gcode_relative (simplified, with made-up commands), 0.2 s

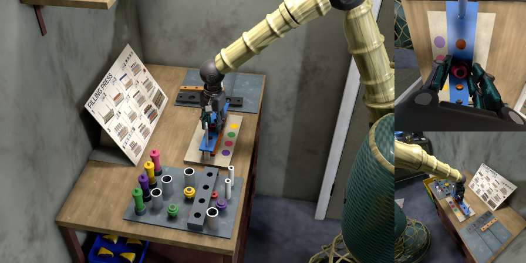R 683 -188 104, 0 0 -100, 96 -27 0, 45. Camera 405 997 1140, 21 -72 -66, -97 -25 -3

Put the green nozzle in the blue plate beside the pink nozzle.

G91 G1 X-0.2 Y0.3 Z29.7
